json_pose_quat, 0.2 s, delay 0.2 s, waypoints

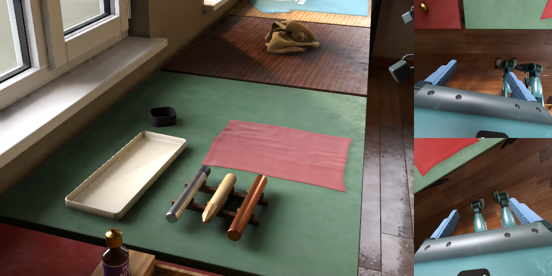R 414 17 993, 0 0 -100, 0 -100 0, 110. L 349 467 1017, 0 0 -100, 0 -100 0, 110. Base. Camera 340 1204 1380, 44 -77 -46, -86 -50 2
{"right": {"position": [0.414, 0.017, 0.993], "rotation": [0.000, -1.000, 0.000, -0.002], "gripper": 0.110}, "left": {"position": [0.349, 0.467, 1.017], "rotation": [0.001, -1.000, 0.000, -0.002], "gripper": 0.110}, "base": [0.000, 0.000, 0.000]}

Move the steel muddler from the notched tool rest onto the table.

{"right": {"position": [0.416, 0.018, 0.992], "rotation": [0.000, -1.000, 0.000, 0.000]}, "left": {"position": [0.351, 0.467, 1.016], "rotation": [0.000, -1.000, 0.000, 0.000]}, "base": [0.126, 0.025, 0.087]}
